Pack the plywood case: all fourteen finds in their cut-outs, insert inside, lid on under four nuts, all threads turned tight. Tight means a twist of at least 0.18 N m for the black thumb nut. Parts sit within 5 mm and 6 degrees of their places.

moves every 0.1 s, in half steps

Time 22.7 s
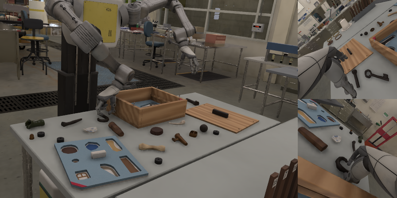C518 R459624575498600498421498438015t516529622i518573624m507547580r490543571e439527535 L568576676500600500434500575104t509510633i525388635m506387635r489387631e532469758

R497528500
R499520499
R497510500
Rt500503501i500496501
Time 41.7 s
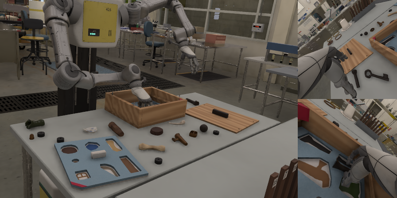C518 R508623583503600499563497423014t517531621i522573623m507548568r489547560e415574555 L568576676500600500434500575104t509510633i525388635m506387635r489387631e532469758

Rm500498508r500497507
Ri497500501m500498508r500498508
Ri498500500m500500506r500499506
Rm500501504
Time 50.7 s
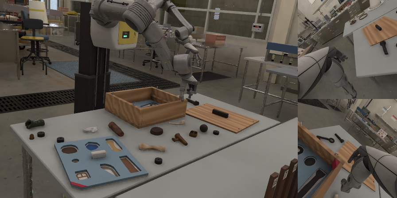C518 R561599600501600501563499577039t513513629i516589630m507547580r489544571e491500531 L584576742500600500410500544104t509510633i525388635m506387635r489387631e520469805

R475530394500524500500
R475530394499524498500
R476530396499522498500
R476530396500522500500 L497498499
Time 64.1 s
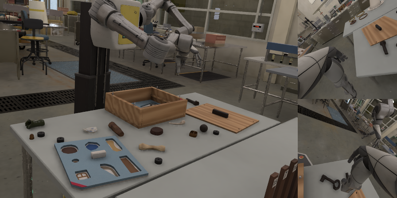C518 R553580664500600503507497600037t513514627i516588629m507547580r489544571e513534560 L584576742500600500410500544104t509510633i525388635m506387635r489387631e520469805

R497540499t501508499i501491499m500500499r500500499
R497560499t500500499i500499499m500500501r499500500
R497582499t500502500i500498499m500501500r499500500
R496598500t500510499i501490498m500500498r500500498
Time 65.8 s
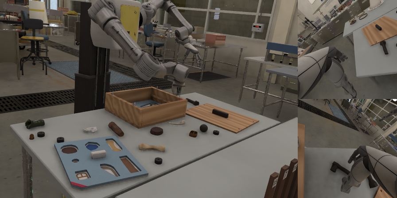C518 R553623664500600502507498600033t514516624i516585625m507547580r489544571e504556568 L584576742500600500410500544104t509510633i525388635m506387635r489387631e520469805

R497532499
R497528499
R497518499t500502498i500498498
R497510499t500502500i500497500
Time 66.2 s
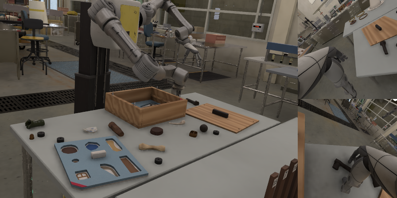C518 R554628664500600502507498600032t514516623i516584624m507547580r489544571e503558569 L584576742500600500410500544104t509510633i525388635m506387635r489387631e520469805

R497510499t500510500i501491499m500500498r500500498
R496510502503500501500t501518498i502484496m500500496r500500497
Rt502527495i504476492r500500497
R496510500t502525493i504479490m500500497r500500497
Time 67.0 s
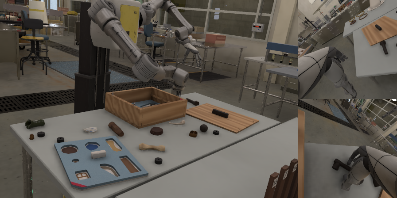C518 R554628664500600503507497600021t515523621i519575623m507547573r489544564e503559570 L584576742500600500410500544104t509510633i525388635m506387635r489387631e521469805

Rt502524494m500500497r500501497
Rt502524494m500500497r500501497
Rt502524494m500501497
R496496500t502524494r500501499
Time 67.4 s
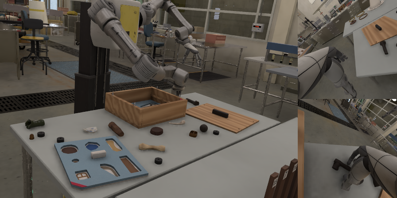C518 R554628664500600503507497600022t515523621i519575623m507548569r489546561e503559570 L584576742500600500410500544104t509510633i525388635m506387635r489387631e521469805

R496484500t502524494m500501498r500501499
R496466500t502524494i502479491
R496446500t502523494i502478490
R497426499t502522494
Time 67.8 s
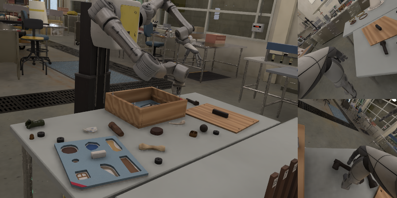C518 R553620664500600503507497600021t516525621i518576624m507548567r489546560e504556568 L584576742500600500410500544104t509510633i525388635m506387635r489387631e520469805

R499410498t502522494
R494398496500498500500t502522494
R487392491500494500500t502522494
R476402478500488500500t502522494
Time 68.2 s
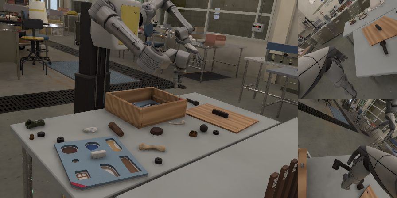C518 R552599663501600503504497600021t516525621i518576624m507548567r489546560e507547562 L585576742500600500410500544104t509510633i525388635m506387635r489387631e520469805

R463420465501480502500t502522494
R446442449501472502500t502522494i503477489
R433462437501464502500t502522494
R426480432499460503500t502522494
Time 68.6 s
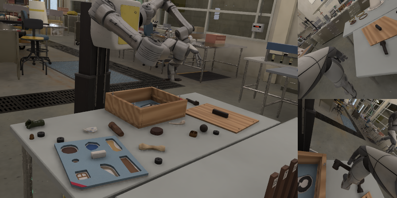C518 R541589652500600503483497598021t516525622i517576624m507548567r489546560e505536552 L584576742500600500410500544104t509510633i525388635m506387635r489387631e520469805

R425492430499458503500t502523494
R424498428499458503500t502523494
R424502428499460503500t502523494
R425512430499460503500t502523493
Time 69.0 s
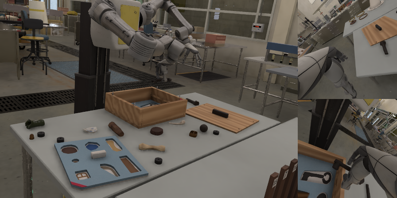C518 R525588637500600503455498589021t516525622i517576624m507548567r489546560e497531541 L584576742500600500410500544104t509510633i525388635m506387635r489387631e520469805

R427526433499462503500t502523493
R436546442499466503500t502523493
R451566455501474502500t502522494
R468584471501482502500t502522494
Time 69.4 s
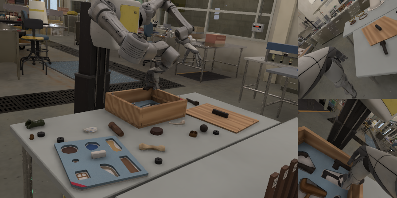C518 R514600626499600503437497578021t516525622i517576624m507548567r489546560e488533536 L584576742500600500410500544104t509510633i525388635m506387635r489387631e520469805

R480592483498490501500t502522494e487542511
R489584492t502523494e494538514
R495568498t502523493
R497546499t502523493
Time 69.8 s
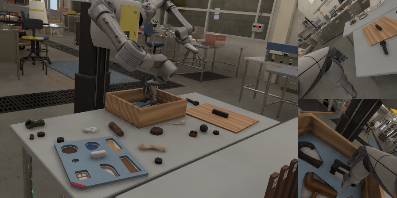C518 R513616625498600502435497576021t516525622i517576624m507548567r489546560e486541539 L584576742500600500410500544104t509510633i525388635m506387635r489387631e520469805

R497528499t502522493
R497512499t502522494
Rt502522494
R497498499t502522494
Rt502522494
R497500499t502522494
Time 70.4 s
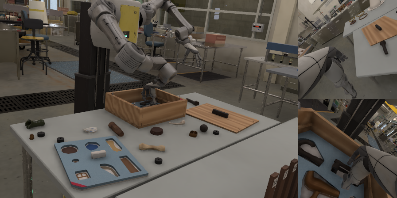C518 R513619625498600502435497576021t516525622i517576624m507548567r489546560e485543540 L584576742500600500410500544104t509510633i525388635m506387635r489387631e520469805

R501506502499498503500t502522494
R504512504499496507500t502522494
R505516506499494507500t501522494
R505514506499494507500t501517496i503482493
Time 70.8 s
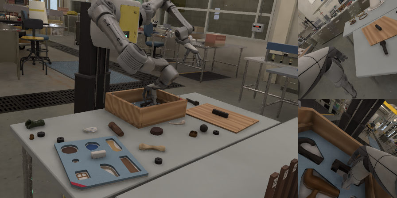C518 R513621626495600501433496574021t516525622i517576624m507548567r489546560e488545542 L584576742500600500410500544104t509510633i525388635m506387635r489387631e520469805

Rt500506499i501494498
R498496501t500499500i500501500
hold
Rt500499500i500501500
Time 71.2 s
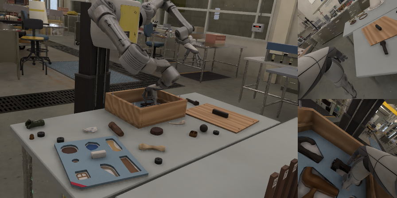C518 R514622626492600501432494573022t515524622i517577624m507548567r489546560e489545543 L584576742500600500410500544104t509510633i525388635m506387635r489387631e520469805

Rt500498500i500502500m500499503r500499502
Rt499494501i499506500m500499506r500499506
Rt499493503i499507502m500499506r500499507
Rt499495502m500500507r500499506
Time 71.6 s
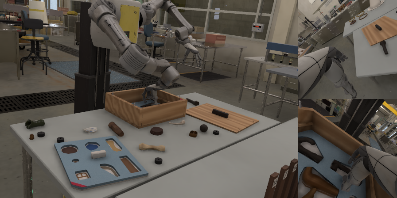C518 R514622626492600501432494573029t514519623i516583624m507547573r489545565e489545543 L584576742500600500410500544104t509510633i525388635m506387635r489387631e520469805

Ri500502501m500500506r500499505
R497496499m500500505r500499504
R497490499m500500503r500499503
R499480498
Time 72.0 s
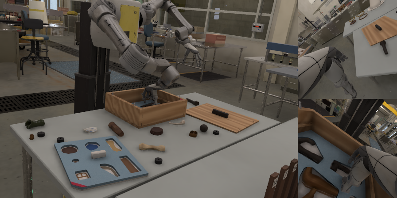C518 R514621626492600501432494573032t514517624i516585625m507547579r489544571e489545543 L584576742500600500410500544104t509510633i525388635m506387635r489387631e520469805

R499464498m500500501
R497448499
R497432499
R497420499
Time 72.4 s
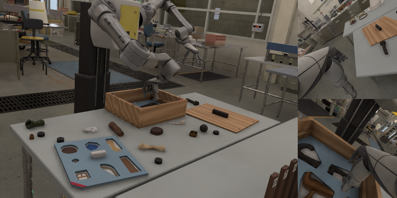C518 R514611626493600501432495573032t514517624i516585625m507547580r489543571e490539541 L584576742500600500410500544104t509510633i525388635m506387635r489387631e520469805

R498416501
R497420499
R497432499e513456491
R497450499
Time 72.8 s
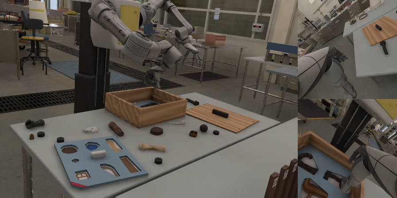C518 R514596626493600501432495573032t514517624i516585625m507547580r489543571e492530538 L584576742500600500410500544104t509510633i525388635m506387635r489387631e520469805

R499468498
R499480498
hold
hold
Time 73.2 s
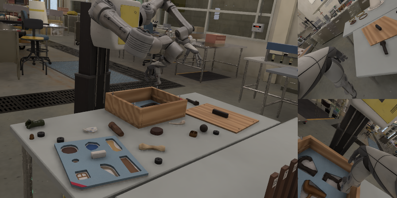C518 R514590626493600501432494573032t514517624i516585625m507547580r489543571e493527537 L584576742500600500410500544104t509510633i525388635m506387635r489387631e520469805

hold
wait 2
Rt500498502i500503503m500500503
Rt498492507i502511508m499503519
Rt496483510i503520510m498520542
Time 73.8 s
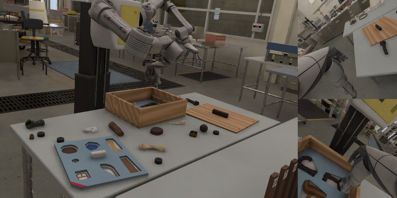C518 R514590626492600501432494573037t513514627i516589629m507547586r489543571e493527537 L584576742500600500410500544104t509510633i525388635m506387635r489387631e520469805

Rt496477507i507521506m499546549
Ri506511502m501556534
Ri506506499m502541513
Rt499496499m501524501
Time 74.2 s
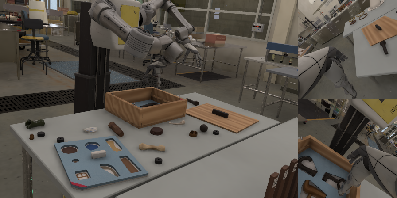C518 R514590626492600501432494573097t509492634i524610636m506602637r489543571e493527537 L584576742500600500410500544104t509510633i525388635m506387635r489387631e520469805

hold
Rt500502500i500498500m500501499
R502500504500504500500t501506501i500494501m500493500
R508500507500508500500t501509501i500491501m500490500
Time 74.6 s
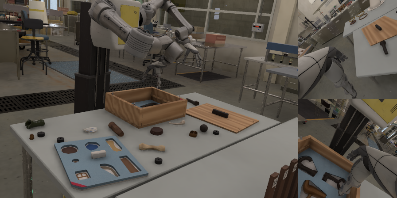C518 R514590627492600501433494574099t509493634i525609635m506608636r489543571e493527537 L584576742500600500410500544104t509510633i525388635m506387635r489387631e520469805

R521504516500516500500t502510500i500490500m500489500
R536506523499526498500t502510500i500490500m500489500
R552510533501538497500t502509500i500490500m500489500
R563512542501548497500t501509500i500490500m500489500
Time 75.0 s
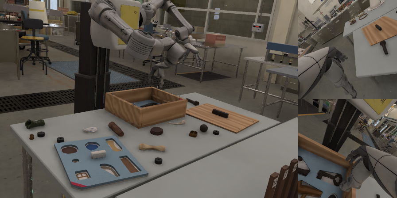C518 R522591631493600502447495585073t511506634i525596636m506594636r489543571e495530539 L584576742500600500410500544104t509510633i525388635m506387635r489387631e520469805

R574514551501556497500t502510500i500490500m500490500
R584514557500562496500t502510500i500490500m500495500
R586514558500564496500t501509500i500496500m500495500
R587514560499564494500t500503500i500495500m500496500
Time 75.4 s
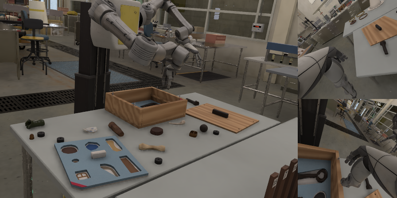C518 R537594642494600504481495598052t513516634i525584636m506585636r489543571e499536545 L584576742500600500410500544104t509510633i525388635m506387635r489387631e520469805

R587516560499564494500t500503500
R587516560499566494500t500505499i500495499m500497499
R587516560499566494500t500499500i500499500m500499500
R587516560499566494500t500501500
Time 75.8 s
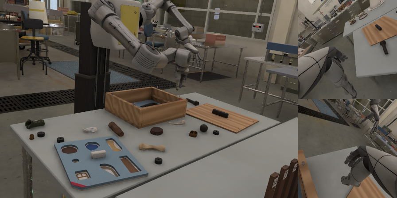C518 R558598655498600504533497594042t514521634i525580635m506580635r489543571e503547557 L584576742500600500410500544104t509510633i525388635m506387635r489387631e520469805

R587518560499564494500t500499500
R585520559497564495500
R578530555497558495500
R566542548497550495500
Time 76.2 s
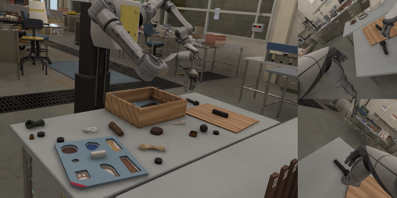C518 R577604668500600503570498571044t514521634i525581636m506581636r489543571e507560577 L584576742500600500410500544104t509510633i525388635m506387635r489387631e520469805

R551554535498538496500
R537556524498530496500
R522546514498518496500
R508530507500510496500
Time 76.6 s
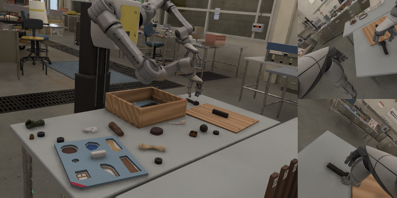C518 R585614673501600501584498555044t514521634i525581636m506581636r489543571e506567592 L585576742500600500410500544104t509510633i525388635m506387635r489387631e520469805

R501514502
R498504501
hold
hold
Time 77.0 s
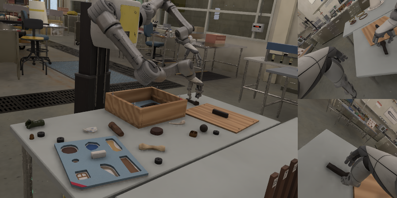C518 R586617674503600501585497553044t514521634i525581636m506581636r489543571e505569593 L584576742500600500410500544104t509510633i525388635m506387635r489387631e520469805

R499506498
R498514496
R496528497
R497534499500498500500
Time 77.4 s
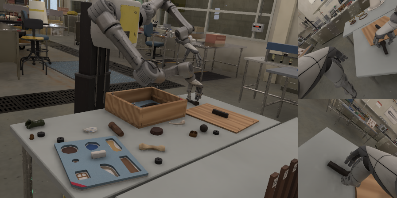C518 R586621674502600501585497553044t514521634i525581636m506581636r489543571e504570593 L584576742500600500410500544104t509510633i525388635m506387635r489387631e520469805

R497532499
R497520499500500500500
R497510499
hold
hold
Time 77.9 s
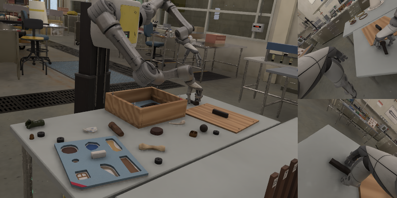C518 R586625674502600501585498553044t514520634i525581636m506581636r489543571e503571595 L584576742500600500410500544104t509510633i525388635m506387635r489387631e520469805

Rt500501501i500497500m500498500
Rt501504501i500494500m500494500
Ri500494500
Rt501506500i500494500m500494500
Rt501507500i500493500m500494500
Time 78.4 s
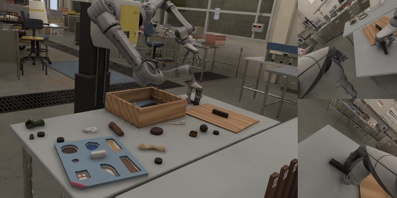C518 R586625674502600501585498553037t514521635i525574636m506575636r489543571e503571595 L584576742500600500410500544104t509510633i525388635m506387635r489387631e520469805

Ri500494500m500499500
Rt501507499i500493499
Rt501504499i500498499m500499499
Rt502519495i499491497m500490497r500500499
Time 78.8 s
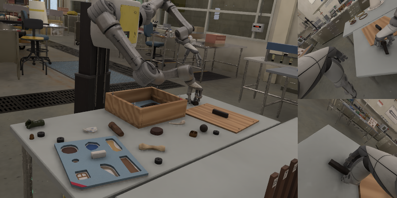C518 R586625674502600501585498553031t514524635i526569636m506573636r489543571e503571595 L584576742500600500410500544104t509510633i525388635m506387635r489387631e520469805

Rt504534489i498484495m500483494r500500497
Rt505544482i497479492m499480491
Rt505543482r500500497
Rt505543482i496479492r500500497
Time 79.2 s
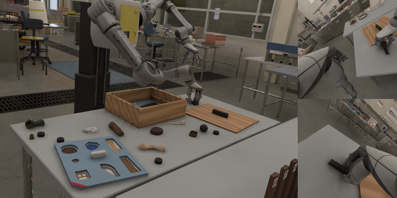C518 R586625674502600501585498553026t515526634i526568635m506570635r489543568e503571595 L584576742500600500410500544104t509510633i525388635m506387635r489387631e520469805

Rt505542483r500500497
Rt505542482r500500497
R497500499t505542482r500501497
R497492499t505542482r500501497
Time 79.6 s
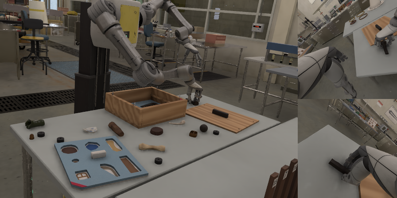C518 R586625674502600501585497553026t515527634i525568636m505570635r489544564e503571595 L584576742500600500410500544104t509510633i525388635m506387635r489387631e520469805

R497480499t505542482r500501497
R496462497500498500500t504539485i498479492m500482492
R494448492498496501500t504540484m500481492r500501498
R487430482499488503500t504542483i497478491m500480491e525462461
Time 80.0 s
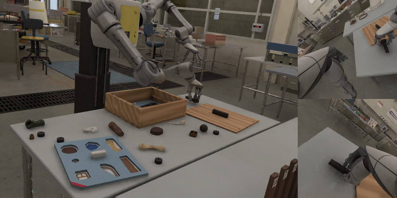C518 R586619673502600501584498554026t515527634i526568636m506570635r489545561e504569592 L585576742500600500410500544104t509510633i525388635m506387635r489387631e520469805

R479416470497480504500t504542483r500502499e530448443
R472412456496472506500t504542482e529436428
R465414446495464507500t504542483
R456420437493456508500t504542483
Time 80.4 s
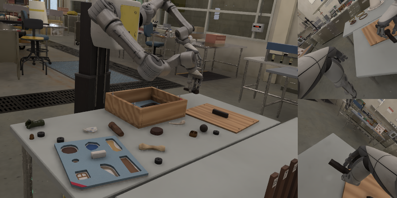C518 R580602665499600498572502569026t515527634i526568636m506570635r489547560e509557578 L585576742500600500410500544104t509510633i525388635m506387635r489387631e520469805

R450430431489450510500t504542483
R446444422489444510500t504542483
R442456415487442509500t504542482
R439472412487440509500t504542482
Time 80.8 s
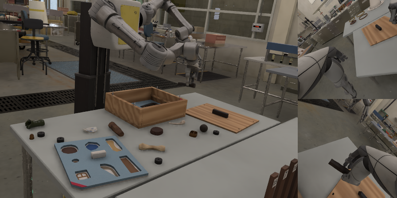C518 R569591649497599489541511591026t515527634i526568636m506570635r489547560e510541560 L584576742500600500410500544104t509510633i525388635m506387635r489387631e520469805

R436482411486438507500t504541483
R433490410485436505500t504541483
R433494408484436503500t503541483
R433498408483436502500t503541483
